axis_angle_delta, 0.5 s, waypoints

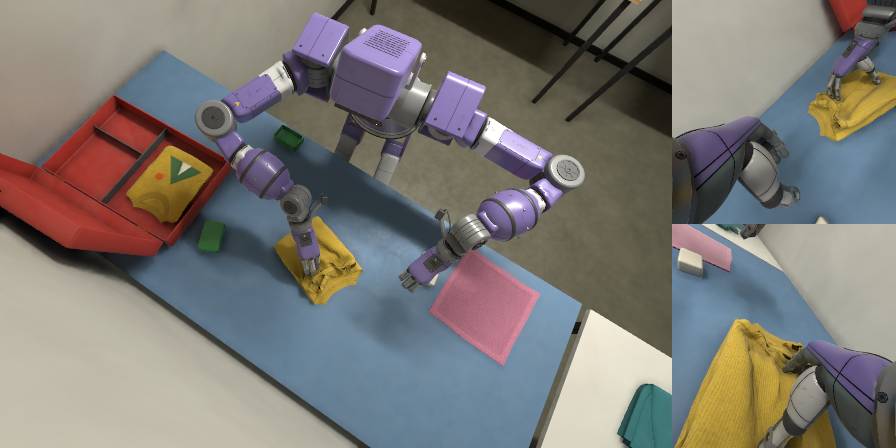R 487 -8 826, 0 0 -100, 75 66 0, 96, tips 15 -12 123, 21 96 127, 4 107 125, -13 107 121. L 439 288 943, 0 1 -100, -91 42 0, 44, tips 15 -18 124, 21 -77 125, 4 -76 125, -13 -77 121. Base. Camera 733 104 1899, -32 -7 -94, -42 91 8

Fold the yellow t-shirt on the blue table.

right position: -1.8 -0.4 -0.2; rotation: -0.01 0.03 1.00 18.3; thumb: 0.0 0.0 0.1; index: 0.0 -0.2 0.1; middle: 0.1 0.0 0.0; ring: 0.0 -0.1 0.0
left position: 0.0 0.0 0.0; gripper: 4.4; thumb: 0.0 0.0 0.0; index: 0.0 0.0 0.0; middle: 0.0 0.0 0.0; ring: 0.0 0.0 0.0
